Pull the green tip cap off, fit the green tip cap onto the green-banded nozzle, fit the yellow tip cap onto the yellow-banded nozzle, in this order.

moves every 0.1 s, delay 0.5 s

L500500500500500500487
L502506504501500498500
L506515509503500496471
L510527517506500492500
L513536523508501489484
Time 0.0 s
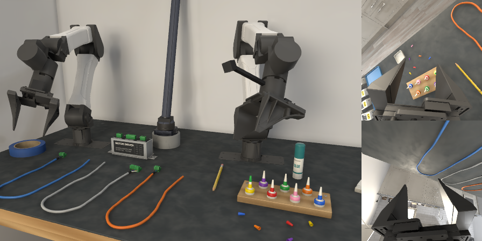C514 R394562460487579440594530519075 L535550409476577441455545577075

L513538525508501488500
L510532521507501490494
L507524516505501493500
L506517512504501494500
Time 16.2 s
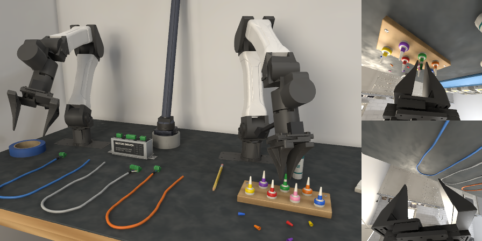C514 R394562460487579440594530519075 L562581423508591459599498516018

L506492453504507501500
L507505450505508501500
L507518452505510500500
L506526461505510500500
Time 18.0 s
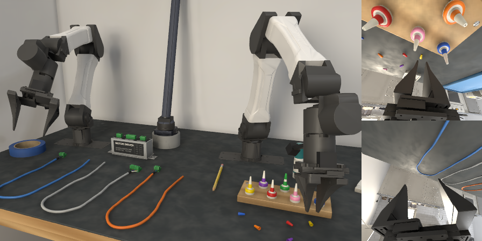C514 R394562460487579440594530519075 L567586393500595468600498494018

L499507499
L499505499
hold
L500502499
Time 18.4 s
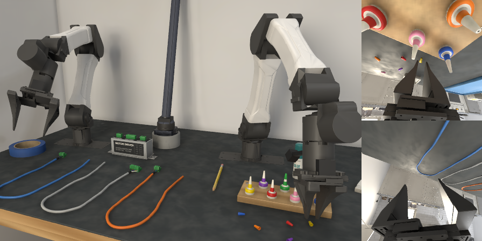C514 R394562460487579440594530519075 L566590393500594467600498494018

hold
hold
L499502499499500500482
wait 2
L501502499500500500500
hold
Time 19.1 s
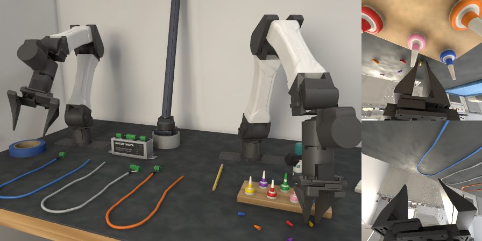C514 R394562460487579440594530519075 L566592392500594467600498493018

L500502499
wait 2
L501495499500503500500
L502488499500506501500
L501488497500512501500
L500491496500517501500
L500495496500520500500
L500498497501521500500
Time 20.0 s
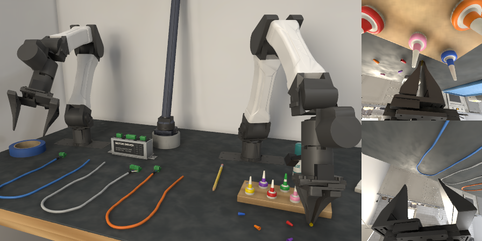C514 R394562460487579440594530519075 L566592392500594466600498494005

L499499497501522501500
L499500497501522501500
L499500497500522501500
L500501498500521501500
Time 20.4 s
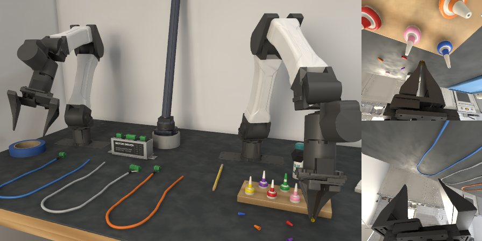C514 R394562460487579440594530519075 L566588391495594467598499481005

L500501498501521501500
L500501497501521500500
L499500497501521500500
L500500497501521501500
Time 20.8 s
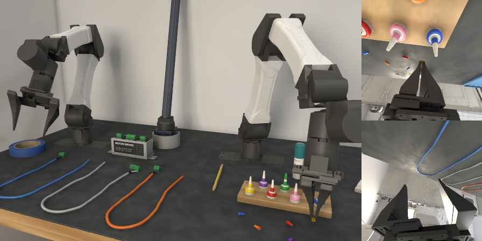C514 R394562460487579440594530519075 L566587390487594469591499458005

L500500497501522501500
L500501497500522501500
L500501498500521500500
L500501498501521500500
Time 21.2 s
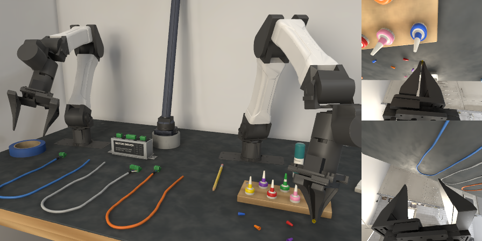C514 R394562460487579440594530519075 L567588389478594475574499433005

L500500498501521500500
L500501498501521501500
L500501498500518501500
L500501498500514501500
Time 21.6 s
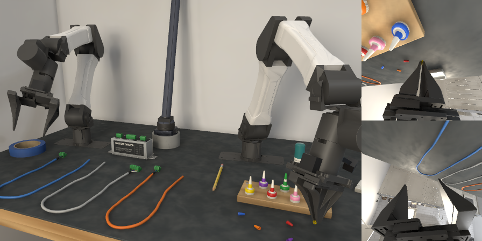C514 R394562460487579440594530519075 L567588388472594483553500415005

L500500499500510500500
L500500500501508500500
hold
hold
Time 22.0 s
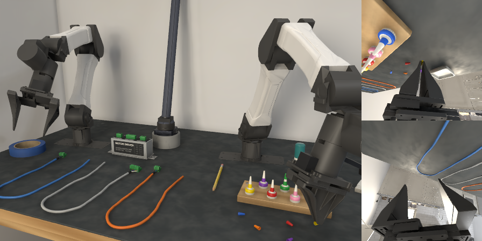C514 R394562460487579440594530519075 L567588387469595491529500404005

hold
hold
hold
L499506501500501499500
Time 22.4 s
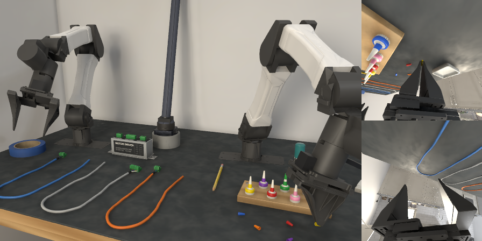C514 R394562460487579440594530519075 L567588386468595496514501401005

L499510502501501497500
L500512503
L500509501
L500507501
L500505500
L500504500
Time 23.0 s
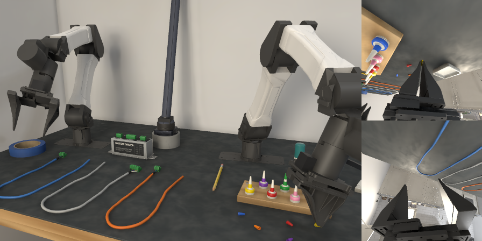C514 R394562460487579440594530519075 L567589386468595497512501401005

hold
hold
hold
L500503500500500499513
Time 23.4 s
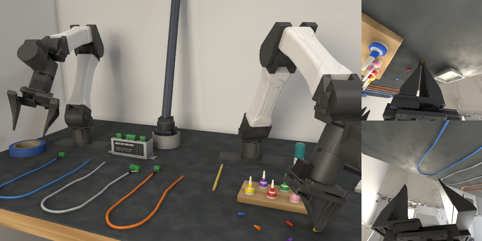C514 R394562460487579440594530519075 L567591387470595497512501401005

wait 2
L501502499500500500500
L501500500
L501492500500499501500
L502484500501498502500
L501481500503493504500
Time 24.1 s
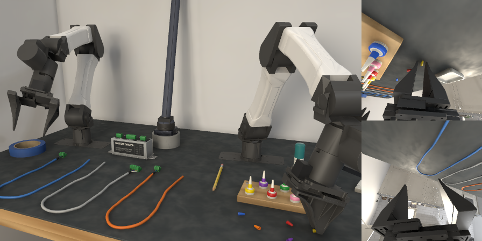C514 R394562460487579440594530519075 L567592387470595498512501401018

L501485500505489507500
L499492501507486509500
L499496501507486510500
L498497501506486510500
L498498501506486510500
L499499501505487508500
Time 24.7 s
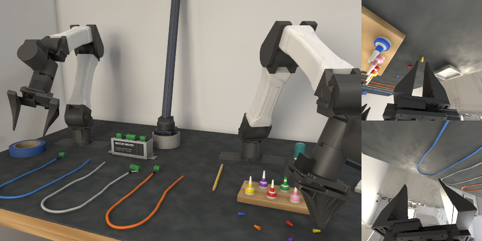C514 R394562460487579440594530519075 L567588387469595498513502401018

L499499500504490507500
L499499500503493505500
L499500500503493504500
L499500501507485503500
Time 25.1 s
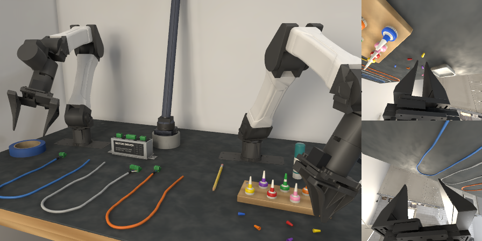C514 R394562460487579440594530519075 L567585387458591499531513406018

L499500501514476502500
L499500500521464502500
L499500500526455503500
L499500501529450503500
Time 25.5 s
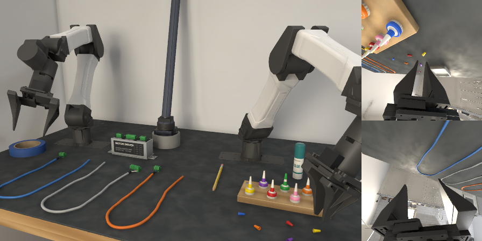C514 R394562460487579440594530519075 L567585387451587498541520411018

L499500501531449503500
L499500500531450503500
L500500500531449503500
L500500500530449502500
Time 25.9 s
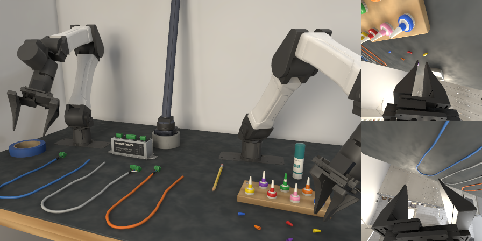C514 R394562460487579440594530519075 L567585387450586497563534430018

L500500500530449502500
L500501500531449502500
L500500500530450502500
L501499499530450502500
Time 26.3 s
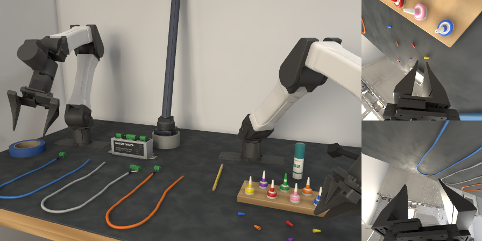C514 R394562460487579440594530519075 L567584387449586497586551498018

L501499499529451501500
L501500499526457501500
L501501500520465501500
L502502499513479501500
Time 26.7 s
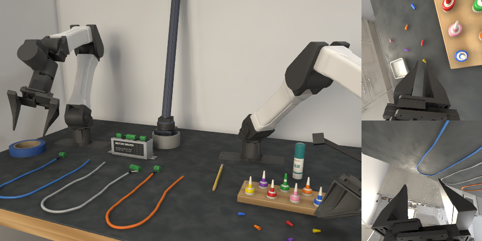C514 R394562460487579440594530519075 L567584387449586497567543560018

L503502497507492501500
hold
hold
hold
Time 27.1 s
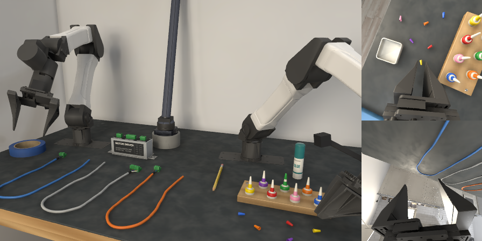C514 R394562460487579440594530519075 L567584387448586497507508599018

hold
hold
L498508500501498500500
L496514500501497500500
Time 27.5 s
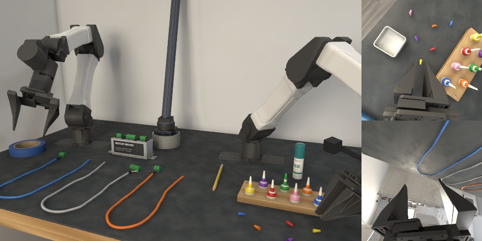C514 R394562460487579440594530519075 L567585386448585498490496599018

L496517500501497500500
L497514500501498500500
L497510499
L498508499500499500500
L499507499
hold
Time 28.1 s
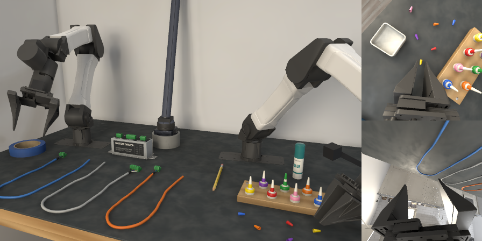C514 R394562460487579440594530519075 L567588387448585498488495599018

L499503499
hold
hold
hold
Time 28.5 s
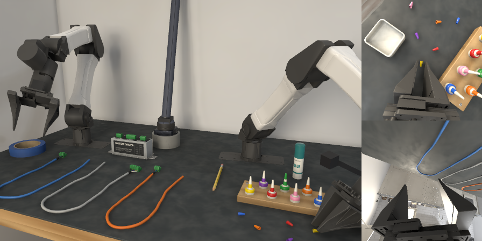C514 R394562460487579440594530519075 L566591387448585498486494599018

L500502500
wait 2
L499501500
L499500500
L499501500
L499502499
hold
L499502500500500500482
L500502500
L501502501
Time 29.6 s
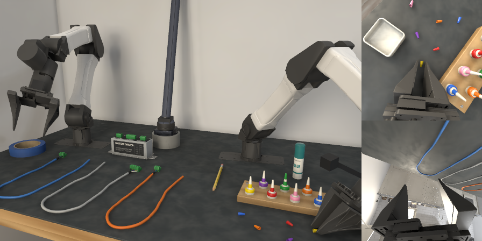C514 R394562460487579440594530519075 L566592386448585497486495599018

hold
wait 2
L503506501501501497518
hold
hold
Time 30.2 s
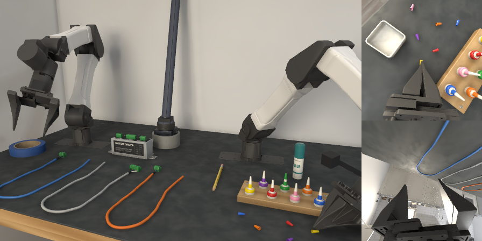C514 R394562460487579440594530519075 L565591386446584496486495599000

hold
L502497499500500499500
L504487500500500500500
L504482501
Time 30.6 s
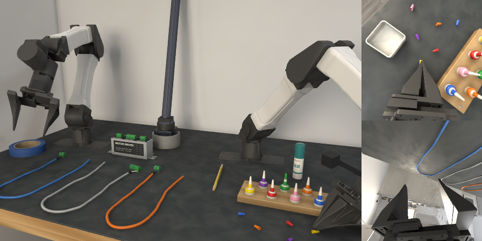C514 R394562460487579440594530519075 L565591386446584497486495599011

L503484502500499499500
L503489502500499498500
hold
hold
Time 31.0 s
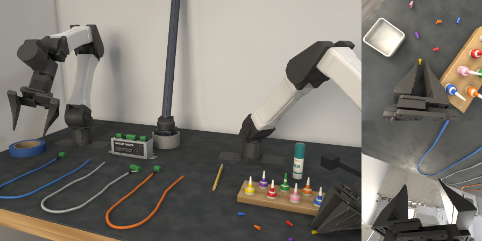C514 R394562460487579440594530519075 L566592387448585497486494599018

L501499501
hold
hold
L497502499500496500500
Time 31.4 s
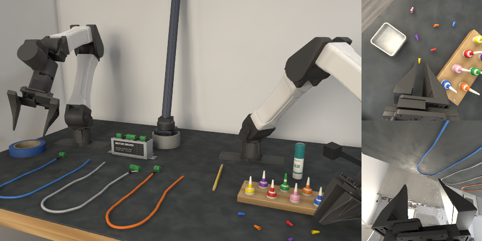C514 R394562460487579440594530519075 L567586387448585497485495599018

L494505497499493500500
L494509495499492500500
L495510495499493500500
L496510497
L497509498
L498507498
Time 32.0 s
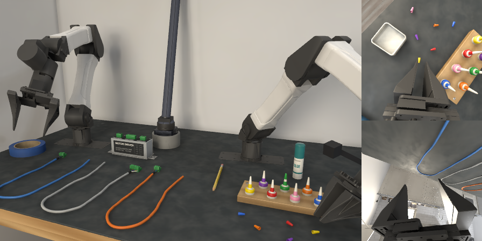C514 R394562460487579440594530519075 L567586387448586496484494599018

L499505498499499501500
hold
L499502499
hold
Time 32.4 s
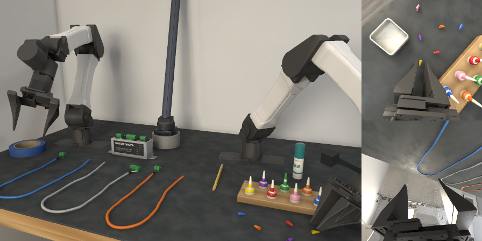C514 R394562460487579440594530519075 L565590386449586492476495597018

hold
hold
L499501499500499500482
hold
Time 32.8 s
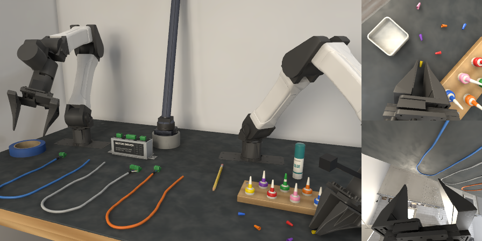C514 R394562460487579440594530519075 L565592385449586491475496597018

hold
hold
hold
hold
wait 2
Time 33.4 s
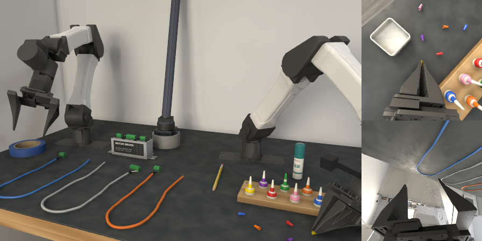C514 R394562460487579440594530519075 L565592385449585489474497597004

L500491506
L500482510501501498500
L497477513501506494500
L494481514502511489500
L493487514502514486500
L494492514502515485500
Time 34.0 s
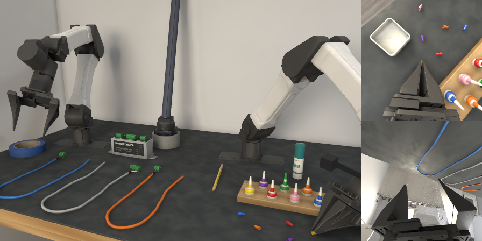C514 R394562460487579440594530519075 L565592385449585489474497597004

L494495513501515485500
L494496513500515485500
L494496512499515485500
L494496511499515484500
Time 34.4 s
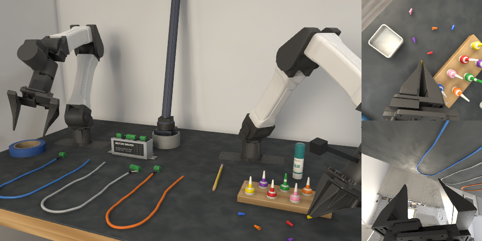C514 R394562460487579440594530519075 L563585389456590495482497598004

L495496511498515484500
L495496511497515485500
L494496511497515485500
L494496510496515485500
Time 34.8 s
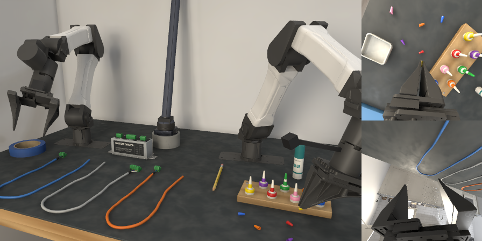C514 R394562460487579440594530519075 L561583394473596502500498600004

L495495509495515485500
L494495509494515485500
L494495509494515486500
L494495510494515486500
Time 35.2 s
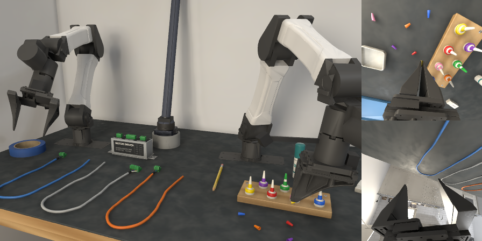C514 R394562460487579440594530519075 L558582398493600503519499598004

L494495510493515486500
L494496509492514487500
L494496509491514487500
L493496508490515487500
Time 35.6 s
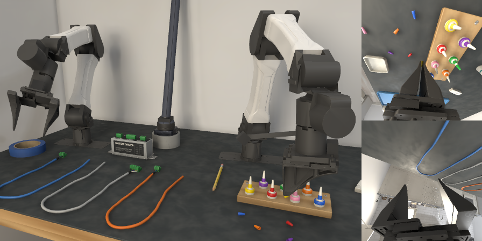C514 R394562460487579440594530519075 L556580402512599496537499593004

L493495509490515488500
L493495508490515488500
L493494508489514489500
L493494508488514489500
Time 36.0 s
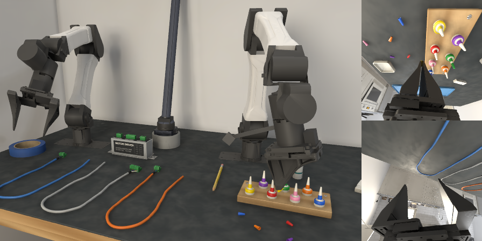C514 R394562460487579440594530519075 L554579405525596486551499586004

L492494508488514490500
L492494509488514490500
L492494509487515490500
L492494509487515491500
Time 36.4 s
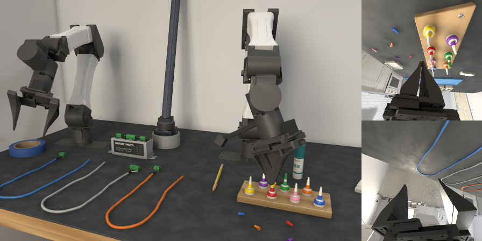C514 R394562460487579440594530519075 L551577409535587466568500573004

L491494508486514492500
L491494509486514493500
L491494509485514493500
L491494509486514494500
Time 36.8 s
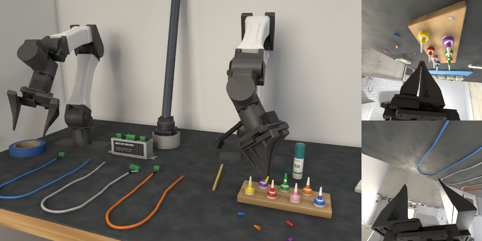C514 R394562460487579440594530519075 L548575412538578450579502561004

L493495507487512495500
L495496506490509496500
L496498504492506497500
L497499502494504499500
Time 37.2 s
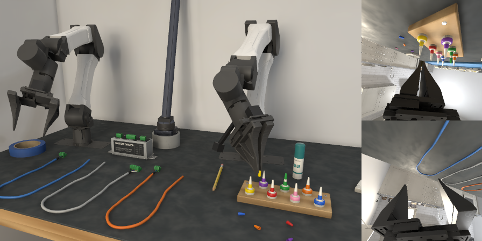C514 R394562460487579440594530519075 L544573415533564431589502545004

L498502501496503499500
L500504500
hold
hold
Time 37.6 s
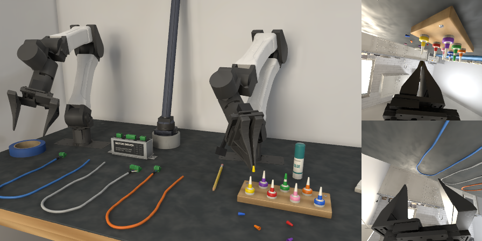C514 R394562460487579440594530519075 L541572418524549416596502529004

hold
hold
hold
hold
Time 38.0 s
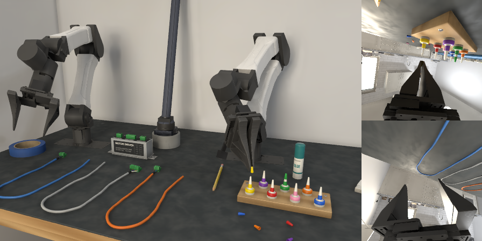C514 R394562460487579440594530519075 L541573419522545414597503526004

hold
L498502500500500501500
L497504500500500503500
L497504500
L497504500
L499504499
L499503499
L499503499
L499503500
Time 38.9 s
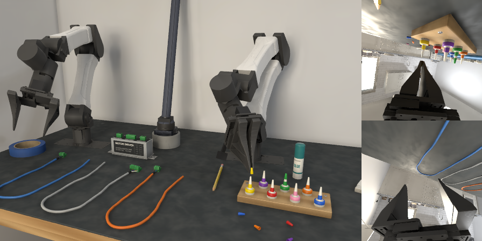C514 R394562460487579440594530519075 L540574419521546414597503526004

L499504501501501500500
L500504502
hold
L499504502
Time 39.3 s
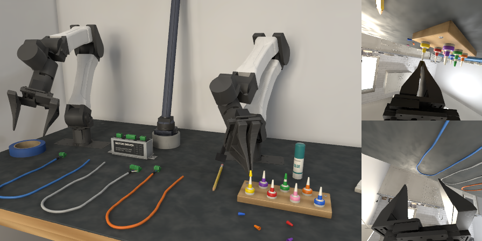C514 R394562460487579440594530519075 L540575419521546414597505526004

L499503502502501500500
L500503502
hold
hold
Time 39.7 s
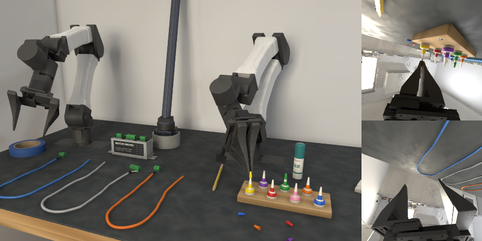C514 R394562460487579440594530519075 L540576419521546414597504526004

L500505503503501499500
L500507504504502498500
L500508505
L500510505
L501513506504502498500
L502515507506502498500
L502517509507502497500
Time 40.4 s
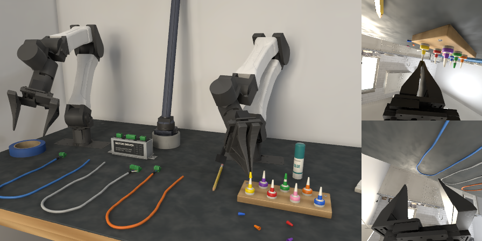C514 R394562460487579440594530519075 L540576419521546414597505526004

L502518510507503497500
L503522513509503496500
L503526516512504496500
L504526516
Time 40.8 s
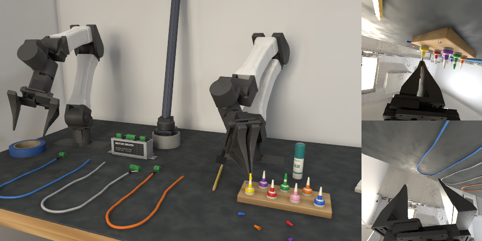C514 R394562460487579440594530519075 L540577419521546414597504525004

hold
hold
L503522516
hold
